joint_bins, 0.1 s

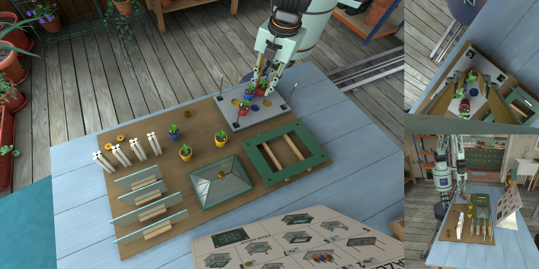R joints -14 38 128 0 14 10, 605 146 77, 0 0 -100, -8 100 0, 41. Torso joints 167. Base. Camera 1188 348 680, -38 -34 -86, -66 75 -1

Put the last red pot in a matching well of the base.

128 128 128 128 128 128 80 128 128 128 128
